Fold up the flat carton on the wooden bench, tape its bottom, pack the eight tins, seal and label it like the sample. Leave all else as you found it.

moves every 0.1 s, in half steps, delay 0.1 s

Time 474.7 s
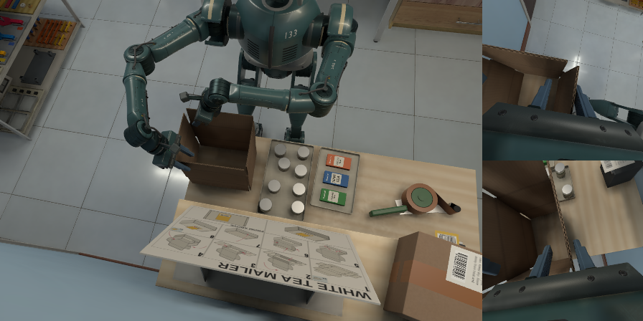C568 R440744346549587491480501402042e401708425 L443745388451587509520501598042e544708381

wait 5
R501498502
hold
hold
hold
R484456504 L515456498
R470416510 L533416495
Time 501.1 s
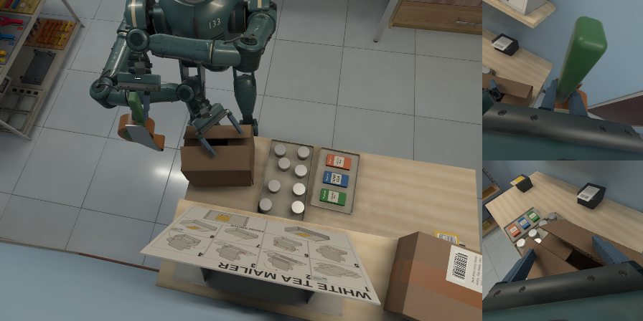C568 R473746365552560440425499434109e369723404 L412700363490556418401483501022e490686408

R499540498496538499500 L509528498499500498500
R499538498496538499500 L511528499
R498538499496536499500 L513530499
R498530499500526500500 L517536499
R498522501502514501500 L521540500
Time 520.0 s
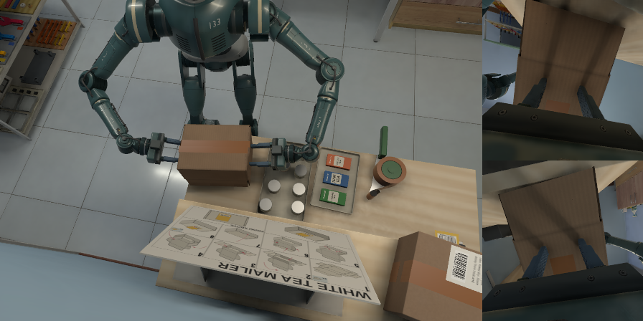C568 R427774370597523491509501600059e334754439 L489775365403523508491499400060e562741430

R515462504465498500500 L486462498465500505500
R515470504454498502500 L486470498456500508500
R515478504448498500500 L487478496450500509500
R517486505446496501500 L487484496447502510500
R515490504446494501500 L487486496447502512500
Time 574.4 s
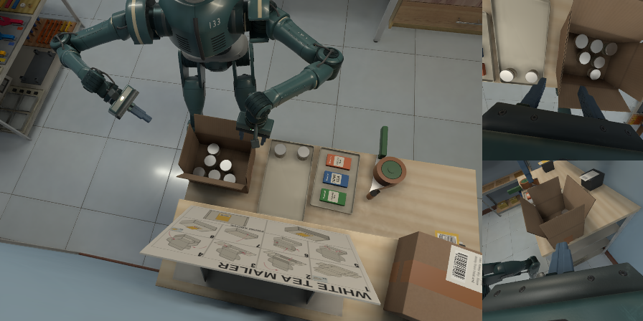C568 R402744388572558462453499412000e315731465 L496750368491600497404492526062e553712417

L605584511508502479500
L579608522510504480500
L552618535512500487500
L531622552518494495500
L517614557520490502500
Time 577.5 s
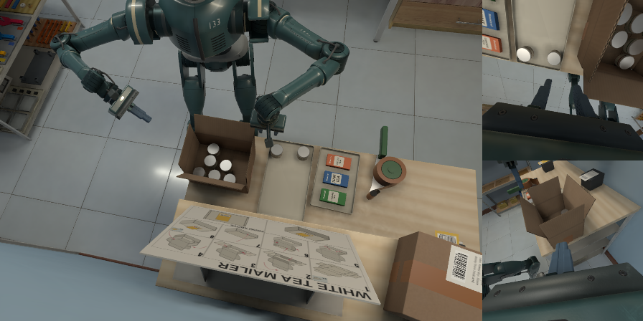C568 R402744388572558462453500412000e315732465 L507756379504599514403500522042e559712422

hold
hold
L512542501500500500521
L525582501
L533606501
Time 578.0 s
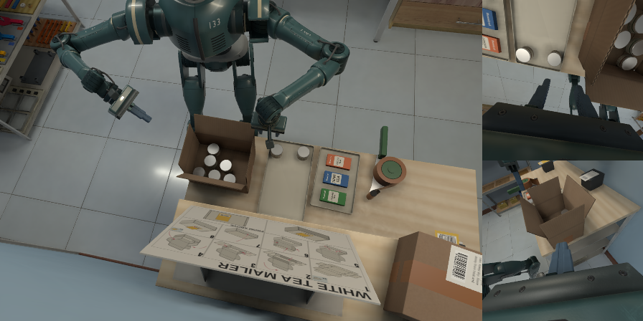C568 R402744388572558462453499412000e315732465 L508761379504599514402500522052e559713422

L533604501
L531602502
L529594502
L518560501498500501500
L508524500
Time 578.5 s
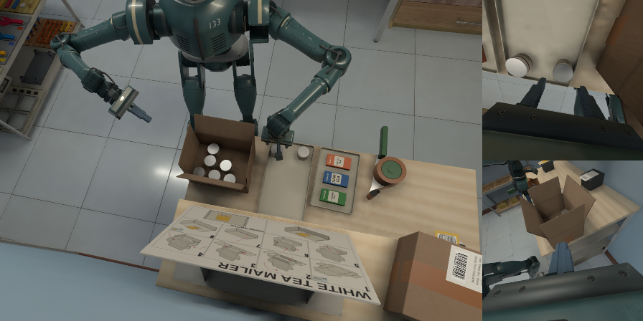C568 R402744388572558462453499412000e315732465 L516787379504599514403500522063e564724427

hold
hold
L499528496
L498556493
L499562496
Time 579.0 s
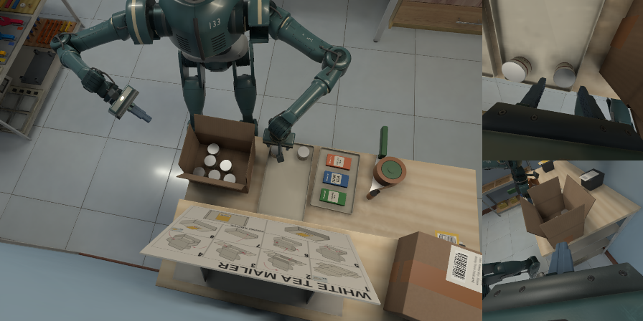C568 R402744388572558462453499412000e315732465 L517791379503599513403500522063e564725428

L499546498500500500478
L501526498e495502495
L500510500
hold
hold
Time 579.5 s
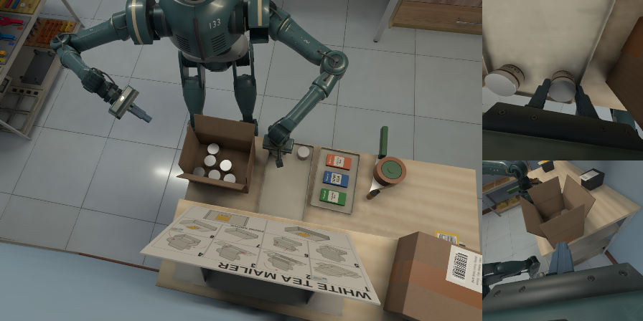C568 R402744388572558462453499412000e315732465 L516800379503599514403500523047e563728426

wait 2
L500500500500498500490
L500498500
L500494500500500500500
L500482500
L500452500
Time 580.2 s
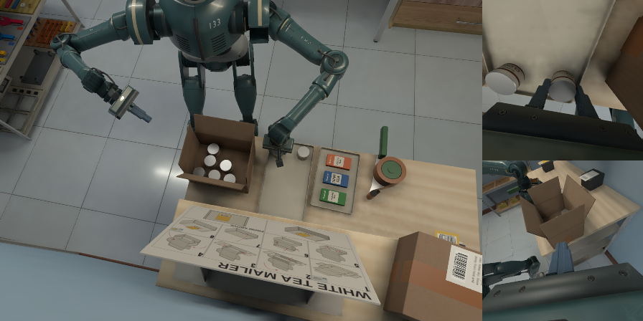C568 R402744388572558462453499412000e315732465 L516799379503599514402500522046e563728426

L500422500
L496398501
L489386501
L479376500
L467374499
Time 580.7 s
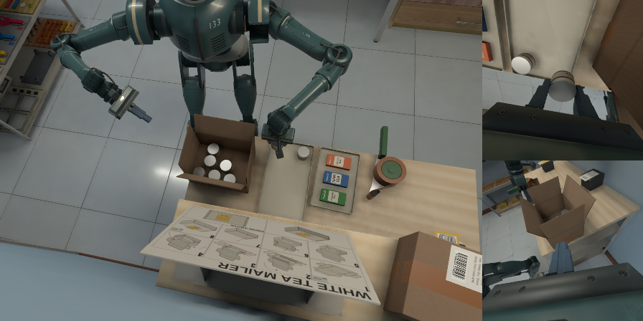C568 R402744388572558462453499412000e315732465 L515776378503599513402500522046e564721427

L451376497e467444468
L433386494e451428459
L411406492e438422456
L393432491501500498500e422432451
L379470489e413460447
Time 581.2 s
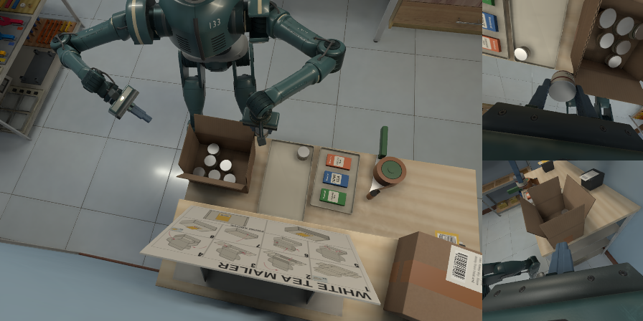C568 R402744388572558462453499412000e315732465 L498747377503599513402500522046e554706419

L375508488e409488445
L387552489e420514453
L405586490
L434612492
L457616492
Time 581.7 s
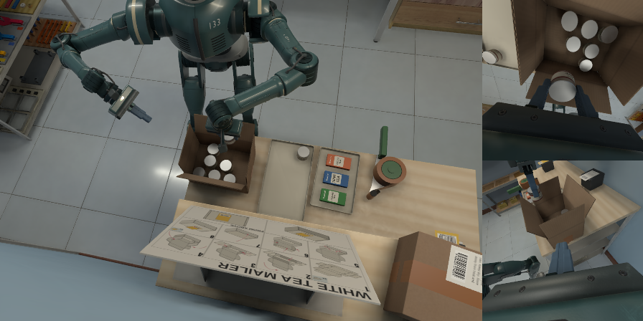C568 R402744388572558462453499412000e315732465 L469757374504599514402501522046e533703406

L480580497
L494532500
L500504500
hold
L502508501
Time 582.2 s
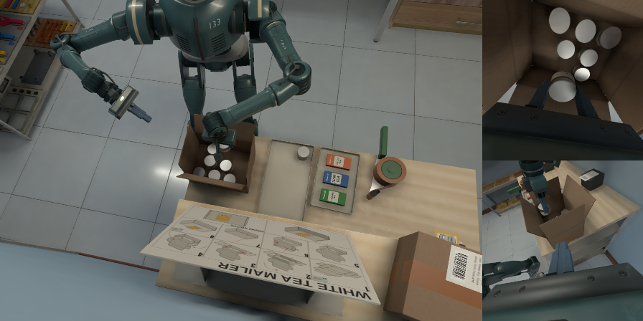C568 R402744388572558462453499412000e315732465 L465770374503599513402500522046e529711403

L507544506
L513584512
L513598514
L509588511
L505574505
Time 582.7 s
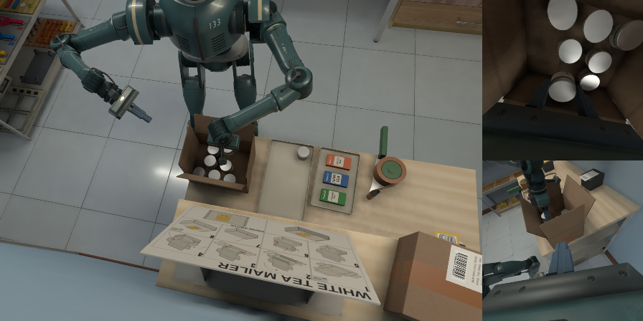C568 R402744388572558462453500412000e315732465 L467786376503599514403500522046e531718404

L501562502
L491542502
L482524505
L471510506
L462502508
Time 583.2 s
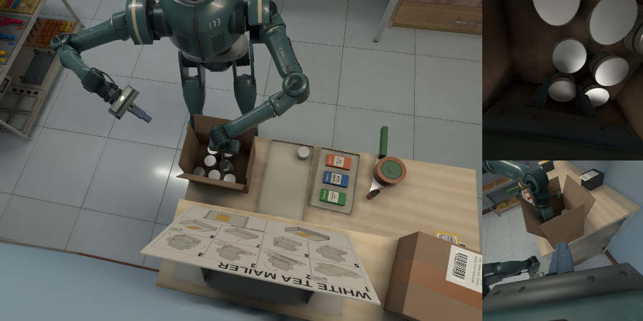C568 R402744388572558462453499412000e315732465 L465798377503599514403500522046e529725403

L462500508
L467502507
L480504505
L491502502500500500511
L500496500
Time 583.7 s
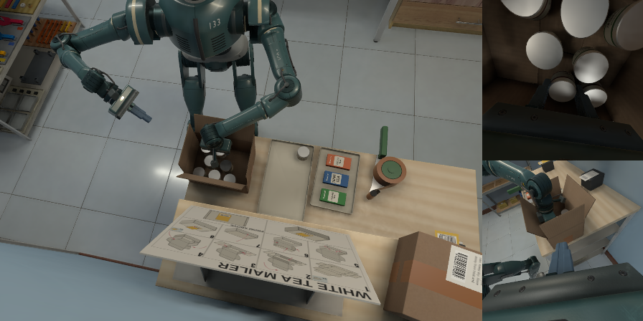C568 R402744388572558462453499412000e315732465 L458799379503599513403500522047e523726402

L500484500
L501452496
L501422490
L502400484e504442501
L509392482500500500505
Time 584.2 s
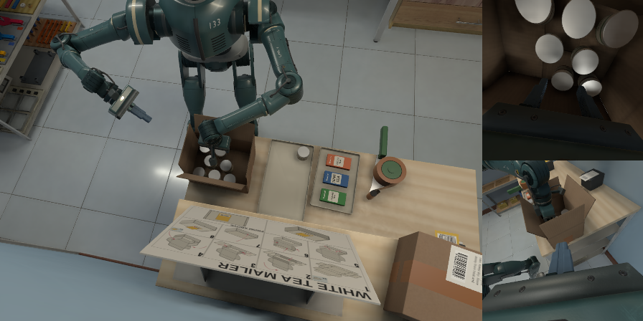C568 R402744388572558462453499412000e315732465 L458787378503599513403500522057e523722401

L533390486
L560392492
L584400499
L598408500
L607424503
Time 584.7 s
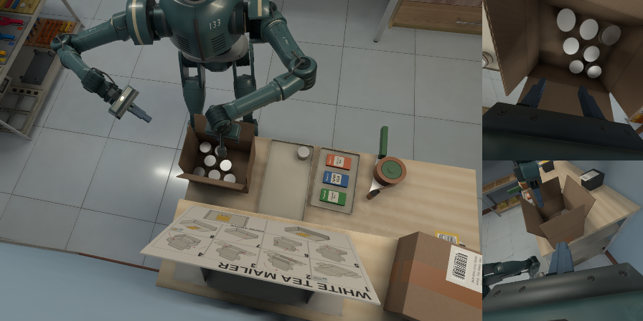C568 R402744388572558462453500412000e315732464 L472760375503599513402500522062e532708405

L618440502
L627466500
L631490499
L629522501
L623546499e565524556
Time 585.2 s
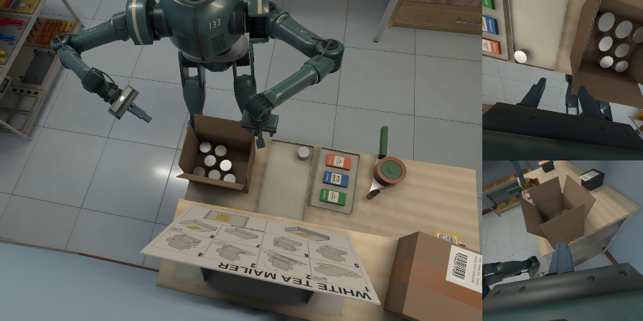C568 R402744388572558462453500412000e315732465 L503750375503599513402500522062e553705418

L613570498500502500500e556526553
L604582498e547534548
L594598499500500500500e538542542
L584604499e530540535
L575612498e520536526
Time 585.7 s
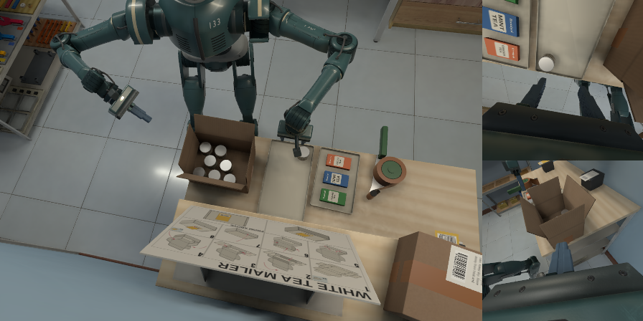C568 R402744388572558462453499412000e315732465 L531770375503599514403500523062e567713431

L567608498e514532518
L542570497
hold
L500500500
hold
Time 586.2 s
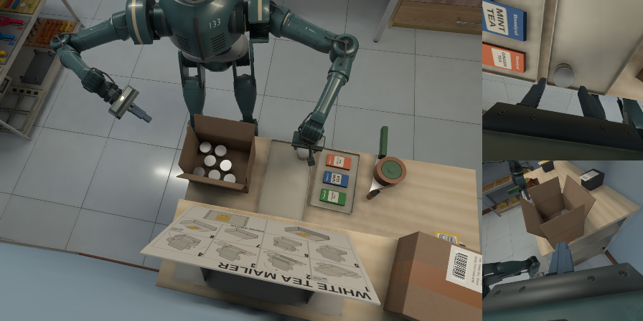C568 R402744388572558462453499412000e315732465 L542788375503599514403500523062e570719435

hold
hold
L500528506
L499556510
L502564509
L499548502500498500478
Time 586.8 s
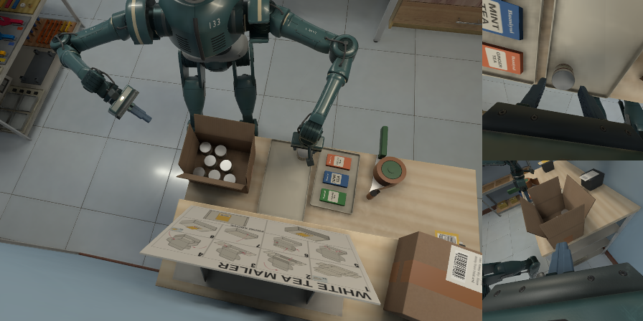C568 R402744388572558462453499412000e315732465 L542793376504599514403500523062e570721435

L500526500
hold
hold
hold
hold
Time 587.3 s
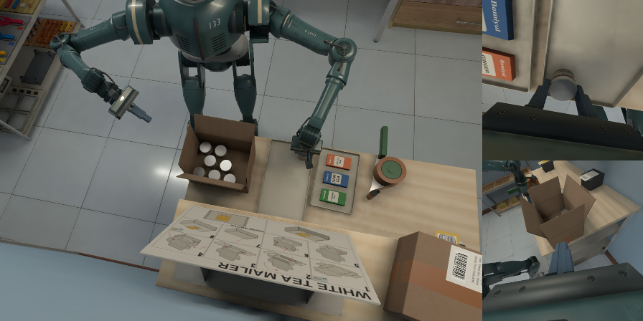C568 R402744388572558462453499412000e315732465 L542800377503599514402500522047e570723435

hold
L500500500500500500490
L500498500
L500492500
L500480500
L500452500
L498420499
L494396500500502500500
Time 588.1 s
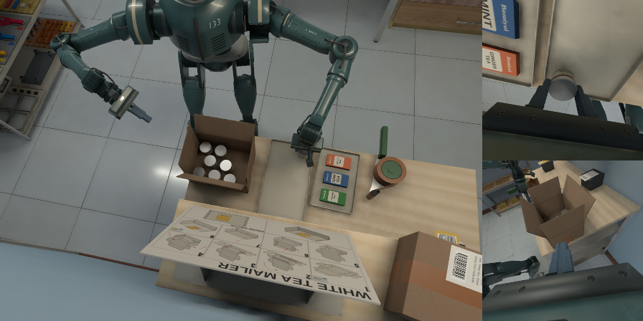C568 R402744388572558462453499412000e315732465 L542793377503599513402500522046e570722436

L485384502
L473378501e495462495
L457376498e486458482
L435384496e476458468
L416396495e466458459
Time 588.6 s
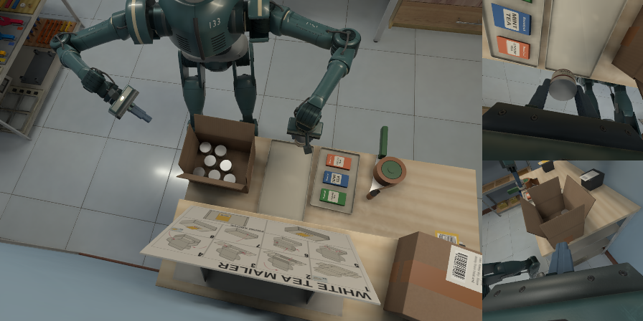C568 R402744388572558462453499412000e315731465 L535763376503599513403500522046e570713435

L400414495e456462450
L386432493e447462446
L376456492
L370478490
L367506492
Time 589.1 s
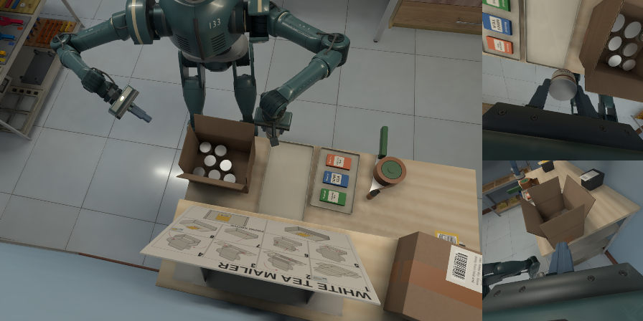C568 R402744388572558462453499412000e315732465 L507745374503599513403500522046e558703422

L372530491500500500500
L382558492
L396580492
L421604492
L446612493
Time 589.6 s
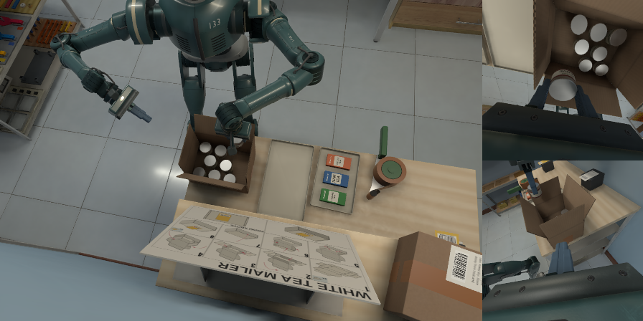C568 R402744388572558462453499412000e315732465 L476757372504599514403500523046e538705408

L474578497
L492530500
hold
hold
L510542507e510512503
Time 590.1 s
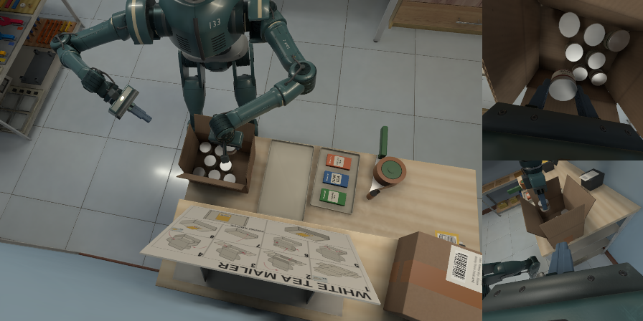C568 R402744388572558462453499412000e315732465 L471770372503599513403500523046e533712405

L519584514
L518600516
L511586511
L506572508
L503562503
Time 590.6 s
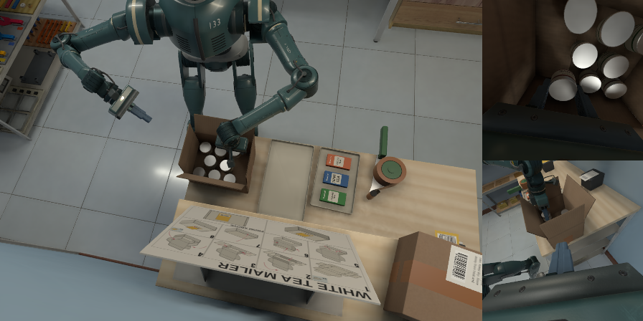C568 R402744388572558462453499412000e315732465 L474790375503599513403500523046e536720406

L500546500
L500532500500500500511
L500518500
hold
hold
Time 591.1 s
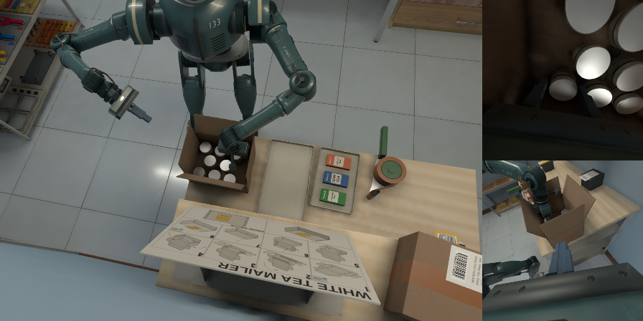C568 R402744388572558462453499412000e315732465 L474799375503599513403500523057e535725406

L500498500
L500488500
L500474500
L495446495
L490420491
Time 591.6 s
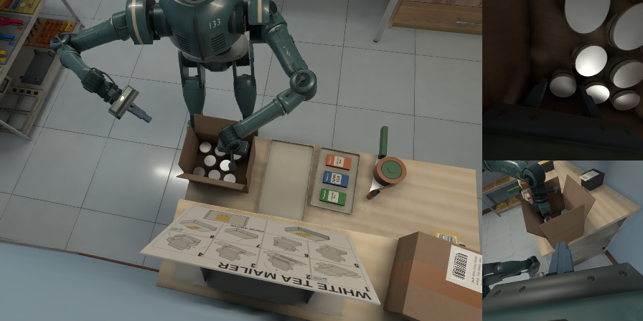C568 R402744388572558462453499412000e315732465 L474796375503599513403500523057e535724406

L483400485
L483402485
L489436489
L495476496
hold
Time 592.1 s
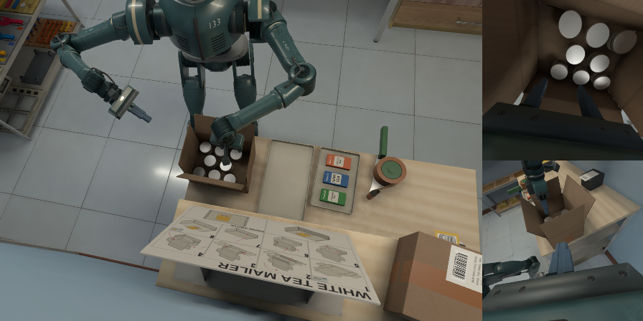C568 R402744388572558462453499412000e315732465 L471775372503599513403500523057e533715405

hold
hold
hold
L500502500
L500504500
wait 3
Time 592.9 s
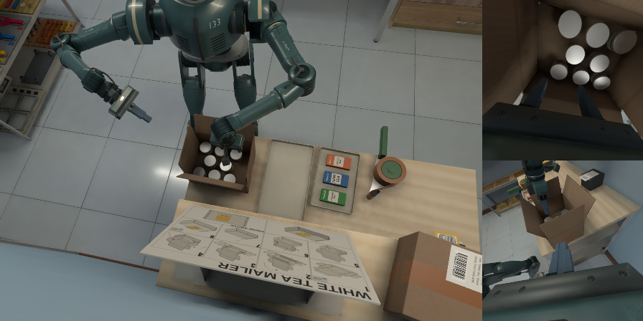C568 R402744388572558462453499412000e315732465 L471776372503599513403500523057e533715404

R514508487502496499500 L508454494498500501540
R528518475505490497500 L516408486494500500540
R548530464506484500500 L525388476489500501540e517440515
R560538457507480506500 L531402471489500503537
R566550450507476521500 L537430465486500504500
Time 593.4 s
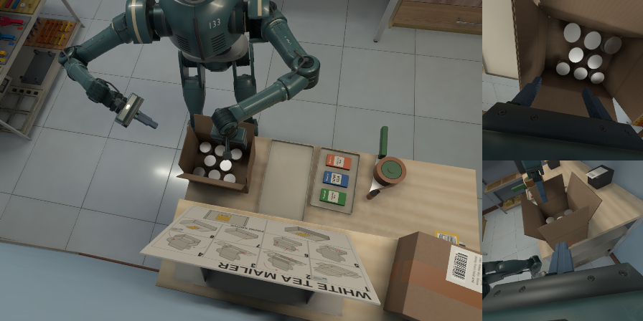C568 R409749383575559470461503408000e319740455 L475759368502600508403500523084e535708406

R562556451504474530500 L539462465486500504500
R538538469502482523500 L525486476489500501500
R513516489 L509496490
R498502499 L500498500
hold
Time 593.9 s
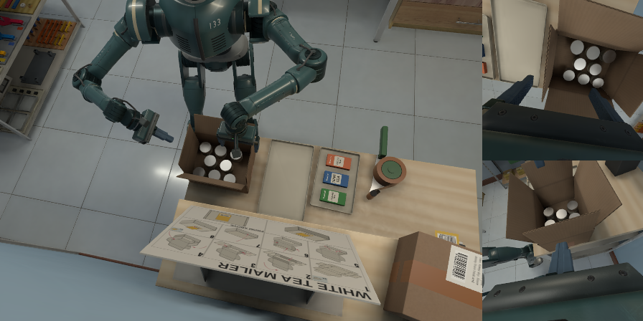C568 R419758375568571482475500403000e333747435 L481751362500600500403500523108e539703409

hold
hold
R529522494 L495542503
R558542487 L491576504
R560536488 L484568504
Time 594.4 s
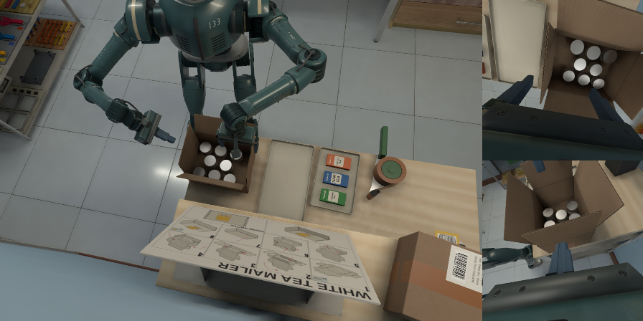C568 R423760374568571482475500403000e334748434 L480756363501600500403501523108e539704409

R540514492 L478528506
R537504494 L468506510
R549508489 L464506509
R558516485 L465510507
R560522488 L467512507
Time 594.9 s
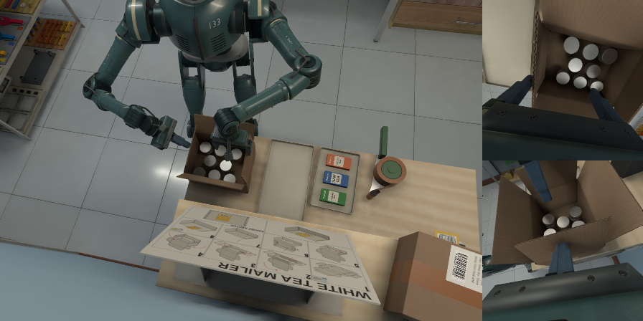C568 R435764371568571482474500403000e342751427 L474763365501600499403501523108e536708407

R550530491 L469514508501500502500
R540536492 L471516508
R521542498 L473520507
R506542502 L473524507
R495534505 L473528507
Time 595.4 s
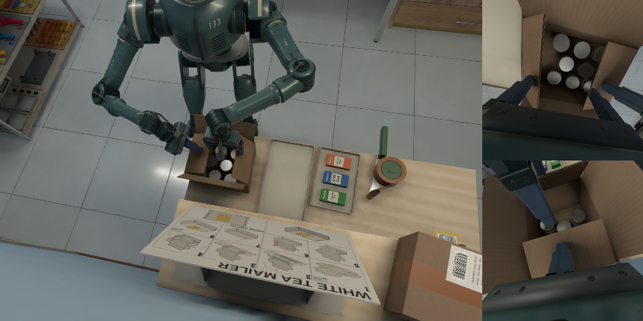C568 R444772369568571482475499403000e349755424 L467766366501600499403501523108e531709405

R486528504 L473534507
R482516503 L480542505
R485510502 L484546504
R489506503 L489548501
R491506504 L496548501502498501500
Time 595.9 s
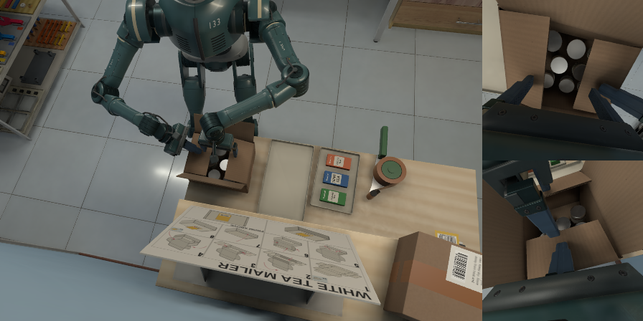C568 R442776370569570482475499403000e347757426 L461775367500600499403501523108e527713403

L498534499
hold
hold
hold
R454484493
R414464482
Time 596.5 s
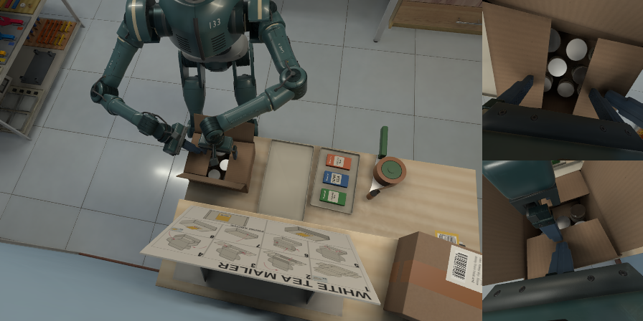C568 R441776371569570482474500403000e347757427 L460780368501600500403501522108e526716402

R405452455 L502504501
R428462432
R448472404
R462478390
R474482385501500498500
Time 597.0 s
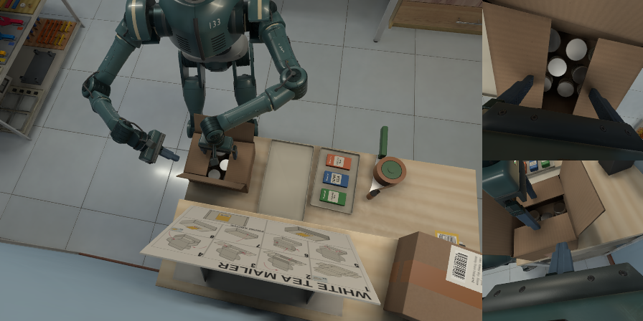C568 R422767357568571482474500403000e342750426 L460779368500600500403500522108e526716402

R491484392
R533490418
R577492449
R581494494
R556490530
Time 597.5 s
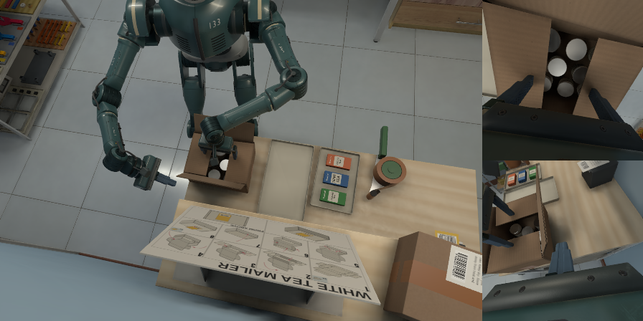C568 R426763334569570483475501403000e360742411 L460779368500600500403500522108e526716402

R534488555
R527488566
R527498568
R525510565500500500500 L502502501
R520524553 L502492501
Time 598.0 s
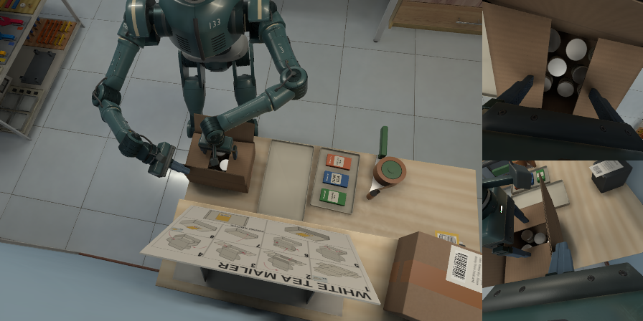C568 R436761346569570482474500403000e356745414 L460780368500600500403500522108e526716402

R513532541502500501500 L501474502
R510526524 L502436509
L505402518e512446510
L514390539e526436518
R504510501 L521402564e537446523
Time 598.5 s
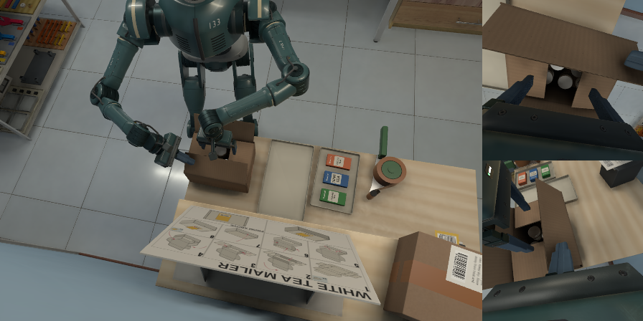C568 R439764355568570481474500404000e352749418 L461767369500600500402500522108e528710403

L530434587
L532466602
L533490613502502499500
L531508612
L523546579
